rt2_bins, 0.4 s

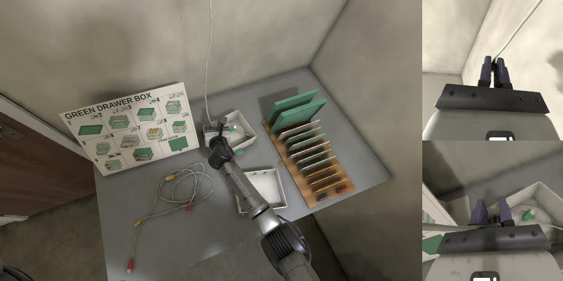R 591 117 106, 87 38 -32, 40 -92 0, 25. L 587 124 1009, 84 -50 -22, 42 84 -34, 10. Base. Head 17 66. Camera 217 18 803, 39 12 -91, 29 -96 0

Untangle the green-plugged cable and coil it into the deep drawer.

0 124 129 177 128 128 128 62 128 128 128 128 128 128 255 128 128 128 128 128
